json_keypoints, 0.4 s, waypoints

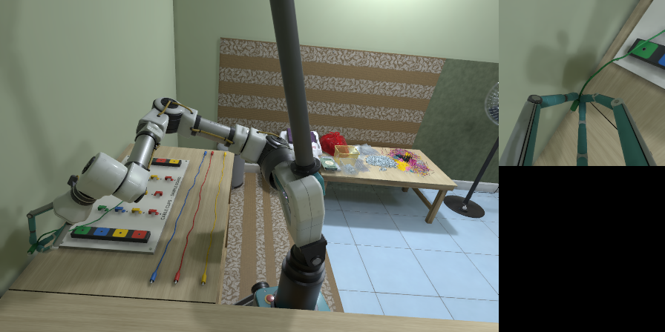R 806 39 126, 64 -10 -76, -74 17 -65, 3, tips 0 -14 198, 2 0 199, -6 4 199. Base. Camera 465 719 732, -25 -83 -49, -97 24 8
{"arm": {"points": [728.8, 50.7, 217.0, 814.1, 37.0, 133.0, 797.2, 40.9, 118.3], "thumb": [0.0, -14.3, 198.4], "index": [1.8, 0.5, 198.6], "middle": [-5.6, 4.4, 198.8]}, "base": [0.0, 0.0, 0.000]}

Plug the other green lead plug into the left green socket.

{"arm": {"points": [769.6, 51.2, 173.9, 868.1, 39.0, 105.3, 852.3, 40.5, 86.7], "thumb": [0.0, -4.5, 195.0], "index": [-11.0, -6.8, 192.4], "middle": [8.0, -4.2, 192.7]}, "base": [0.0, -0.1, 0.000]}
